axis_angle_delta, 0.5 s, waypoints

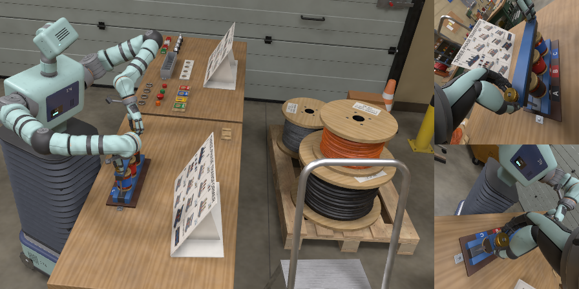R 534 -147 997, -1 1 -100, -84 54 1, 34, tips 13 16 105, 20 62 105, 5 62 106. L 421 96 997, -2 -1 -100, -95 31 1, 34, tips 13 -16 105, 20 -63 106, 6 -62 105. Base. Camera 1469 -1170 2085, -37 73 -58, 87 49 6

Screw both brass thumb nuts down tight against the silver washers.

right position: 0.1 0.0 0.2; rotation: -0.01 -0.01 1.00 55.7; gripper: 3.3; thumb: 0.0 0.1 0.0; index: 0.0 0.0 0.0; middle: 0.0 0.0 0.0
left position: 0.0 0.0 0.1; rotation: 0.02 -0.02 1.00 56.9; gripper: 3.3; thumb: 0.0 -0.1 0.0; index: 0.0 0.1 0.0; middle: 0.0 0.0 0.0
base: 0.0 0.0 0.0
